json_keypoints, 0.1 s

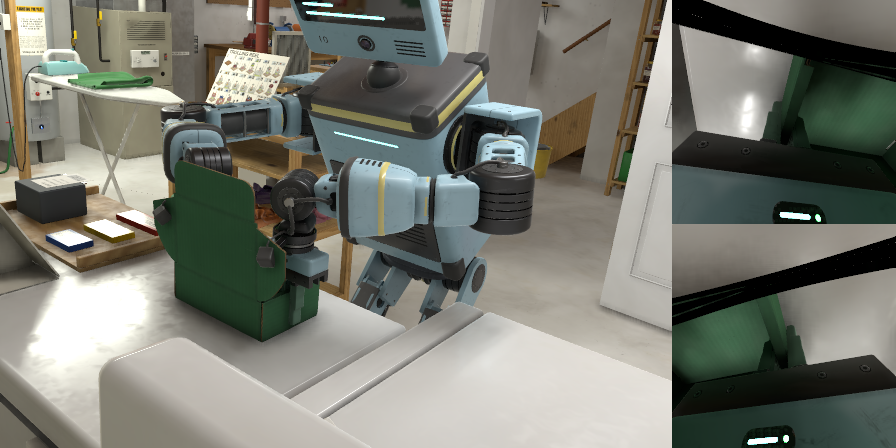R 547 -56 26, 0 -4 -100, 2 -100 4, 10. L 538 155 25, 0 -1 -100, 3 -100 1, 9. Base. Camera 1234 807 517, -73 -60 -33, -65 76 7
{"right": {"points": [547.0, -51.4, 146.0, 546.7, -41.0, 25.5, 547.4, -70.7, 26.6]}, "left": {"points": [538.8, 156.0, 144.7, 538.6, 140.1, 24.9, 537.8, 169.0, 24.5]}, "base": [0.0, 0.0, 0.000]}

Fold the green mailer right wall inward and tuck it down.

{"right": {"points": [547.0, -48.3, 144.6, 546.6, -49.8, 24.2, 547.1, -69.7, 26.1]}, "left": {"points": [538.5, 155.8, 146.3, 538.1, 144.6, 26.5, 537.5, 164.6, 26.2]}}
